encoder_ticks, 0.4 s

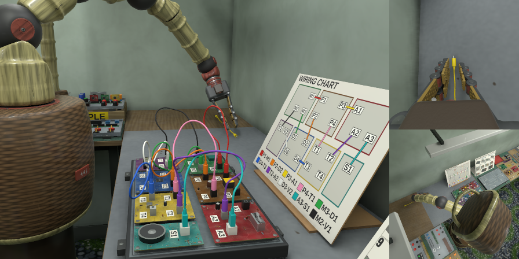R joints -60 51 29 52 -41 60 156, 524 547 849, 46 -36 -82, -87 -39 -31, 22. Torso joints 260. Base. Camera 711 -701 1160, -25 93 -26, 96 26 1
1361,2630,2378,2641,1581,2736,3826,22,260,0,0,2048

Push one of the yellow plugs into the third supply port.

1364,2630,2383,2643,1576,2727,3828,22,260,0,0,2048
